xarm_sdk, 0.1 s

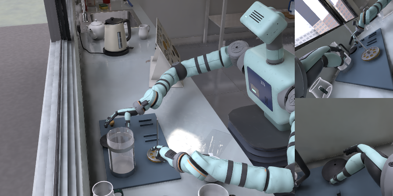R 737 -77 63, 53 61 -59, 79 -60 9, 81, tips 12 -10 103, 20 89 104, 5 90 105. L 623 203 94, 20 -45 -87, -51 71 -49, 0, tips 28 -66 79, 24 -92 102, 5 -34 54. Base. Camera 866 1032 889, -20 -83 -52, -97 25 -2
right.set_servo_cartesian([737.2, -77.2, 63.0, 171.2, -53.6, 60.0])
right.set_gripper_position(850)
right.move_thumb(12.5, -10.1, 103.3)
right.move_index(20.3, 88.7, 104.5)
right.move_middle(5.5, 89.5, 105.5)
left.set_servo_cartesian([623.2, 203.0, 94.4, -150.8, -5.1, -146.8])
left.set_gripper_position(0)
left.move_thumb(27.8, -65.8, 79.2)
left.move_index(23.8, -92.5, 101.9)
left.move_middle(5.0, -33.5, 54.1)
base.move(0.0, 0.0, 0.0)

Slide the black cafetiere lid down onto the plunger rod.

right.set_servo_cartesian([745.3, -79.9, 62.8, 172.0, -55.8, 57.6])
right.move_thumb(12.5, -10.4, 103.8)
right.move_index(20.3, 88.8, 105.0)
right.move_middle(5.5, 89.7, 105.5)
left.set_servo_cartesian([623.5, 203.4, 95.0, -150.4, -5.2, -146.7])
left.move_thumb(27.9, -66.5, 78.4)
left.move_index(24.0, -92.1, 101.8)
left.move_middle(5.0, -33.4, 54.3)
base.move(0.0, 0.2, 0.0)
